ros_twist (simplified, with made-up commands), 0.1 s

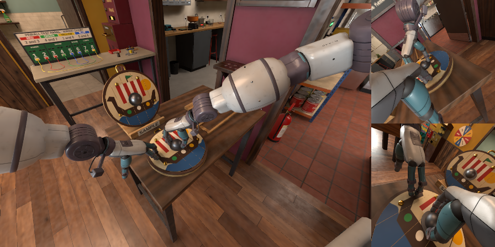R 655 -167 869, 0 0 -100, 72 69 0, 47, tips 20 24 153, 30 90 155, 5 94 155. L 604 9 860, 3 -4 -100, -27 96 -5, 119, tips 21 14 152, 30 -130 154, 6 -130 154. Base. Head -23 41. Camera 218 -33 1384, 70 -29 -65, -39 -92 0

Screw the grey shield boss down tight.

right_twist: {linear: {x: 0.002, y: 0.000, z: -0.009}, angular: {x: -0.01, y: -0.02, z: -0.93}}
right_gripper: {position: 0.032}
right_thumb: {thumb_x: 0.000, thumb_y: 0.000, thumb_z: 0.000}
right_index: {index_x: 0.000, index_y: 0.000, index_z: 0.000}
right_middle: {middle_x: 0.000, middle_y: 0.000, middle_z: 0.000}
left_twist: {linear: {x: 0.000, y: 0.000, z: 0.000}, angular: {x: 0.00, y: 0.00, z: 0.00}}
left_gripper: {position: 0.119}
left_thumb: {thumb_x: 0.000, thumb_y: 0.000, thumb_z: 0.000}
left_index: {index_x: 0.000, index_y: 0.000, index_z: 0.000}
left_middle: {middle_x: 0.000, middle_y: 0.000, middle_z: 0.000}
cmd_vel: {linear: {x: 0.000, y: 0.000}, angular: {z: 0.00}}
head: {pan: 0.00, tilt: 0.00}
